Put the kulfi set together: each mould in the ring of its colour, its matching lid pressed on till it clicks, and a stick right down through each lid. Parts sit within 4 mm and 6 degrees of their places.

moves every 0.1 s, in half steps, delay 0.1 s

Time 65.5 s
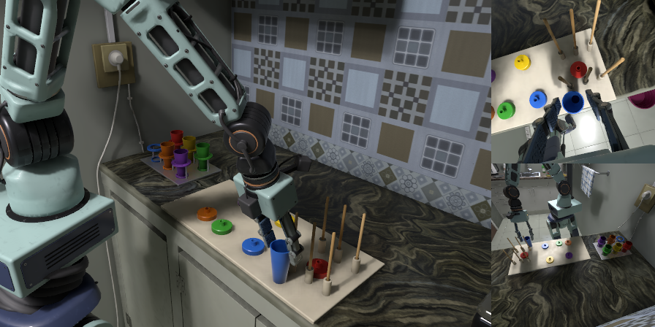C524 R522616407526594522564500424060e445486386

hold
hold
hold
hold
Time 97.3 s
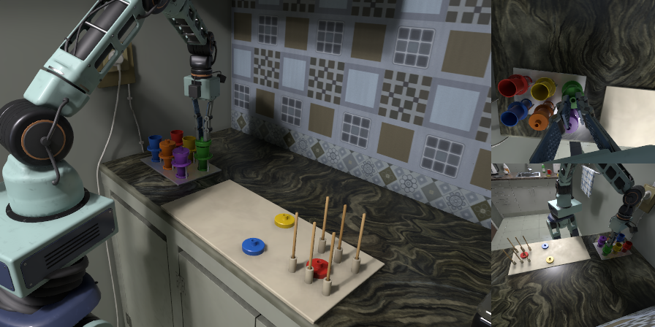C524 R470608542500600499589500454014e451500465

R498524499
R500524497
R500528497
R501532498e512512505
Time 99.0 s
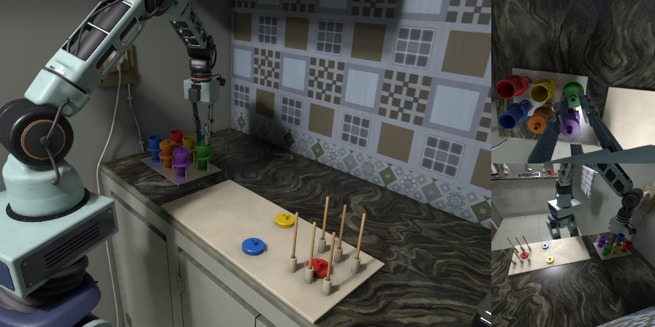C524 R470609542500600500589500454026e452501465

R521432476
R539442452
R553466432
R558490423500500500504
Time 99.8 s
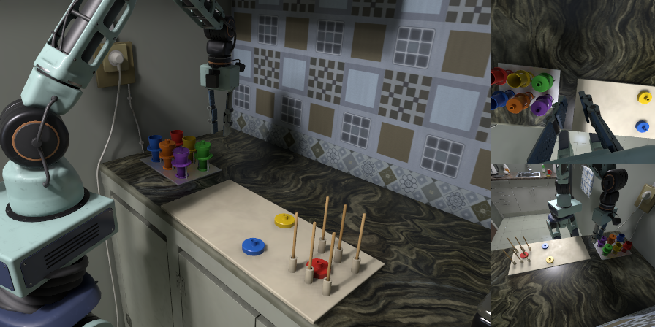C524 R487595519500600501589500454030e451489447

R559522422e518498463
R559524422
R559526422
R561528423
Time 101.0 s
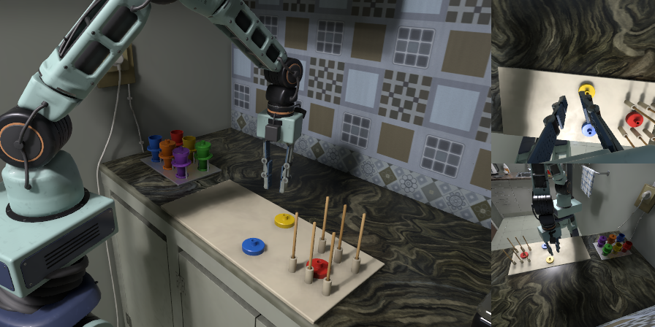C524 R525614468499600500589501454030e467495425

R521524476
R509518487
R502508494
hold
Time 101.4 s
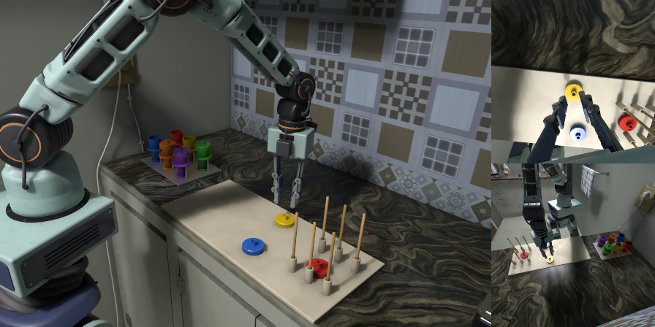C524 R530619461500600500589500454030e471498422

hold
hold
R499510502
R500522500
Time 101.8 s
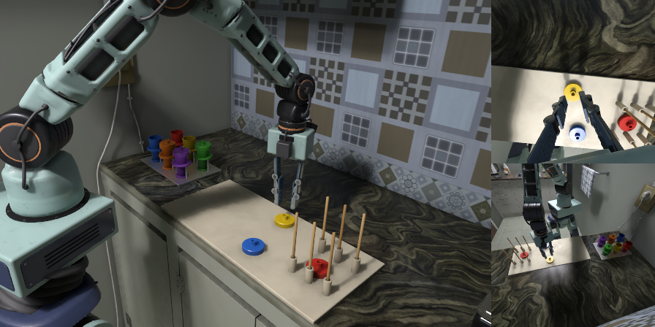C524 R530620461500600500589500454030e471498422

R500536500
R500544500
R500536500
R500522500
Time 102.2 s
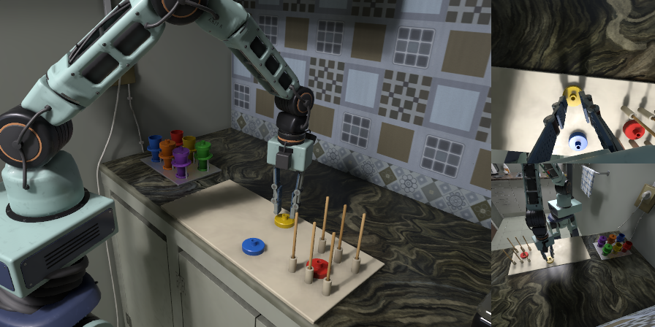C524 R530628461500600500589500454030e474501423

R500508500
hold
hold
R500500500500500500480
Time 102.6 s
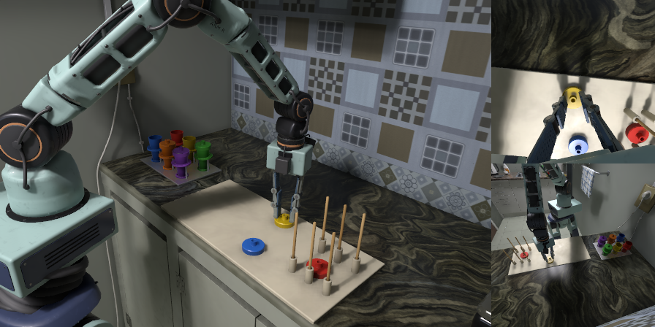C524 R530629461500600500589500454030e475503423

hold
hold
hold
hold
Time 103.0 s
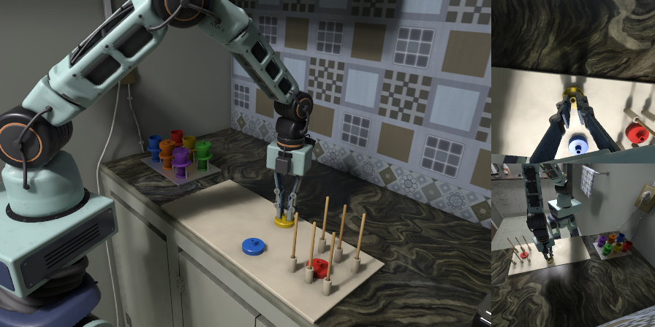C524 R530630461500600500589500454014e475503423

hold
R500500500500500500496
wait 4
R499490502
R495478506
R485462521
R472452539
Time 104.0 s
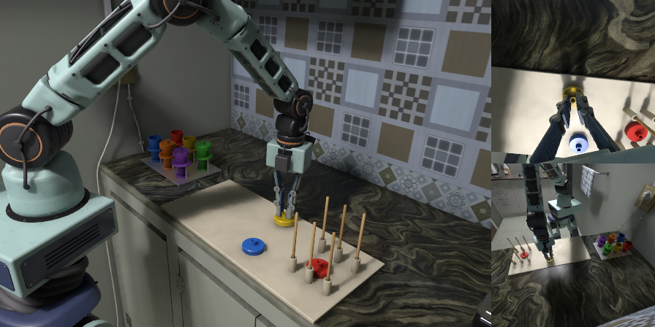C524 R530627462500600500589500454013e474501423

R459450557
R450452568
R446458572
R445464574
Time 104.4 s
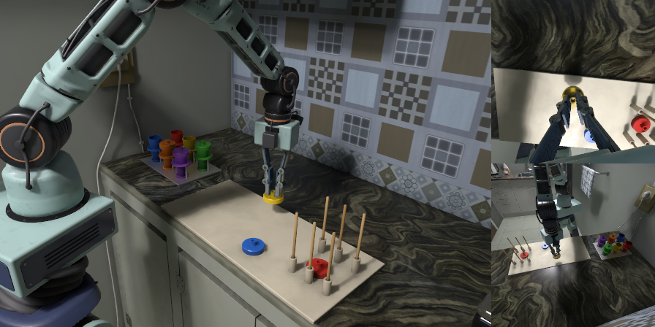C524 R522617473500600500589500454013e466495428

R444468578e477488527
R442470577e481492528
R442472580
R441474581
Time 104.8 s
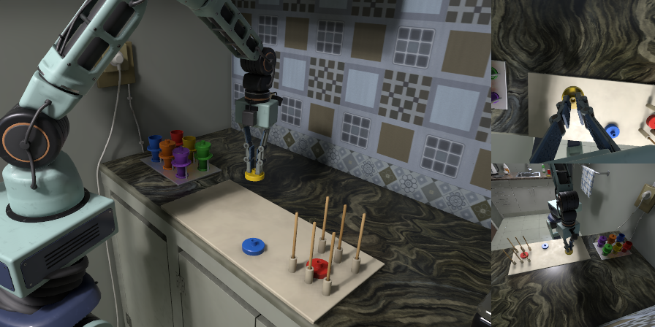C524 R509609490500600500589500454013e460492435

R442478580
R442480580
R439480580
R439482580
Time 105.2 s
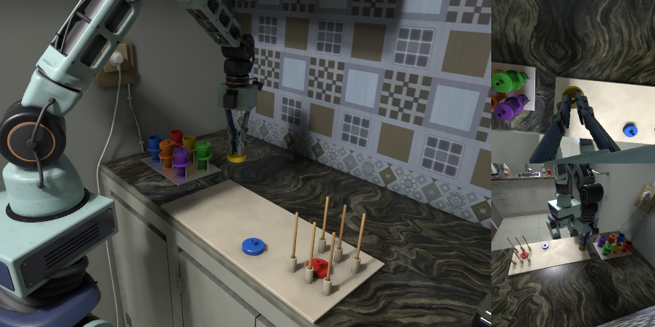C524 R497604508500600500589500454013e456491443

R441484581
R441484581
R441486581
R440490583e491522548
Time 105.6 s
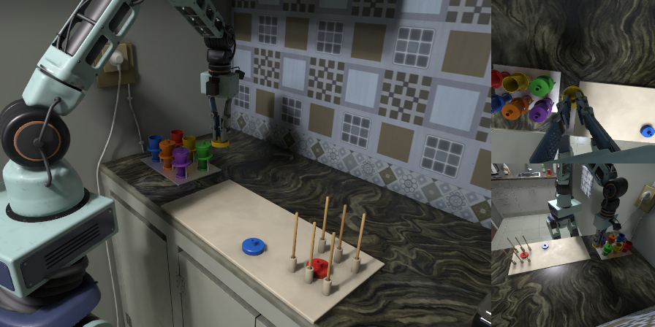C524 R484600526500600500589500454013e452493453

R442492580500500500500e492526549
R445496574
R452500565
R463504550
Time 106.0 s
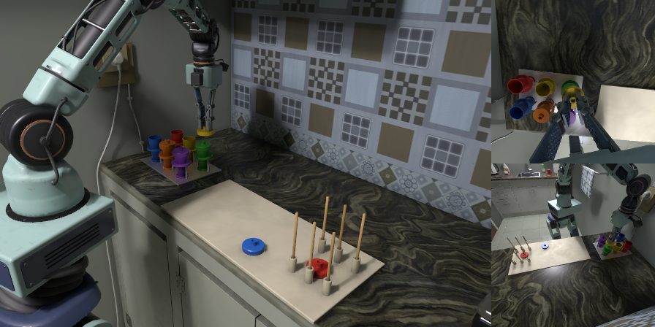C524 R471598543500600499589500454013e450498464

R480506530
R488508516
R495506506
hold
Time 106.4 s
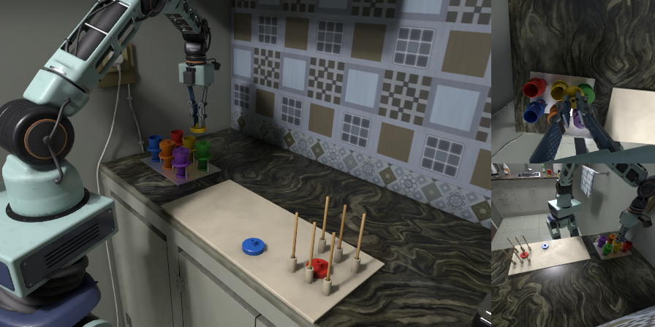C524 R465599551500600500589500454013e448502470

R500500500
hold
R499502502
R490504505
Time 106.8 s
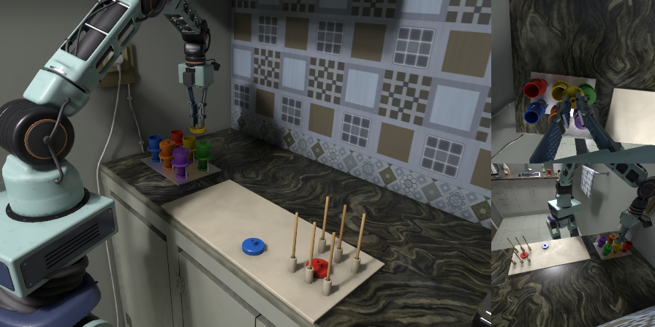C524 R465600551500600500589500454013e448502470

R482508511
R469518521
R461528527
R469534521
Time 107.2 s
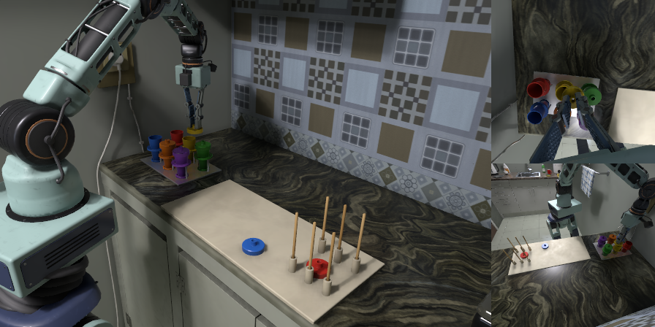C524 R461602554500600500589500454013e447504472

R484536510
R496532502
R500526500
R500522500
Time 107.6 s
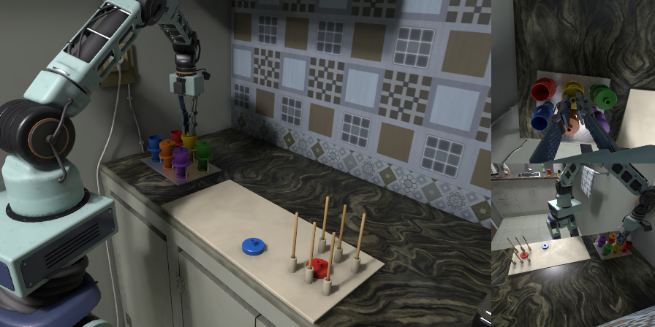C524 R457609557500600500589500454013e445507476

R500524500
R498530499
R500532497
R501532498
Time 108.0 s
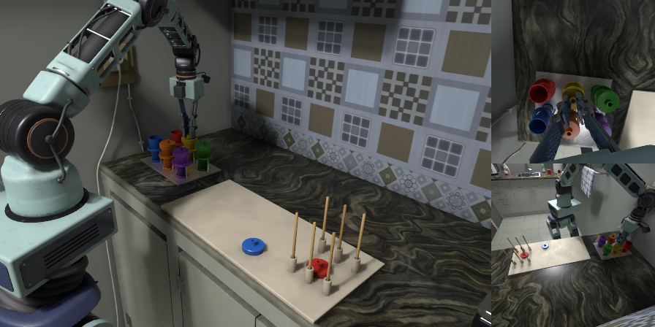C524 R457611557500600501589500454013e446507477

hold
hold
R500516500
R500502500499500502512
R500500500
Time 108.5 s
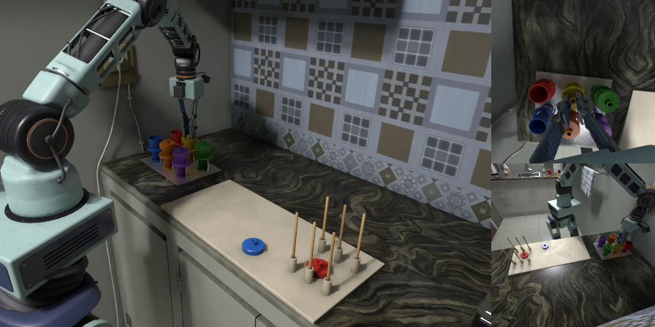C524 R457611557500600501589500454013e446507477

R500500500
hold
R500500500
R500490500
